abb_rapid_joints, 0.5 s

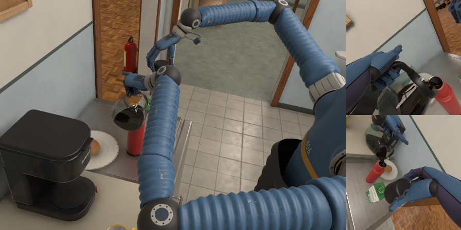R joints 126 65 -119 112 -84 52 -166, 682 -340 327, 0 0 -100, 85 53 0, 77, tips 14 -1 144, 22 91 143, 5 92 143, -11 86 139. L joints 80 24 -74 107 35 -77 74, 755 -109 291, 28 -22 -94, -94 14 -31, 0, tips 60 -116 88, 22 -40 57, 5 -37 54, -12 -35 47. Torso joints 477. Camera 464 827 958, 10 -80 -60, -97 -21 12
T_ROB_R: MoveAbsJ [126.1,64.5,-119.3,111.9,-83.6,52.0,-166.1], vmax, fine, tool0;
T_ROB_R: g_MoveTo 77.5;
T_ROB_R: Set_thumb [14.2,-0.9,144.4];
T_ROB_R: Set_index [22.3,91.3,142.9];
T_ROB_R: Set_middle [5.4,91.9,143.2];
T_ROB_R: Set_ring [-10.9,85.6,138.7];
T_ROB_L: MoveAbsJ [80.5,23.7,-73.7,107.2,35.3,-77.2,74.2], vmax, fine, tool0;
T_ROB_L: g_MoveTo 0.0;
T_ROB_L: Set_thumb [59.6,-115.8,87.9];
T_ROB_L: Set_index [22.5,-39.6,57.2];
T_ROB_L: Set_middle [5.5,-37.1,54.0];
T_ROB_L: Set_ring [-11.8,-34.9,46.7];
Set_torso [476.9];

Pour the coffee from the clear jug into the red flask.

T_ROB_R: g_MoveTo 62.2;
T_ROB_R: Set_thumb [16.3,35.8,146.3];
T_ROB_R: Set_index [21.4,60.3,137.9];
T_ROB_R: Set_middle [5.4,75.9,141.2];
T_ROB_R: Set_ring [-10.3,82.4,138.5];
T_ROB_L: MoveAbsJ [83.1,21.6,-75.4,105.5,37.2,-81.4,70.7], vmax, fine, tool0;
T_ROB_L: Set_thumb [59.1,-115.7,87.5];
T_ROB_L: Set_index [22.6,-42.2,56.7];
T_ROB_L: Set_middle [5.4,-40.0,52.9];
T_ROB_L: Set_ring [-11.6,-37.1,45.3];
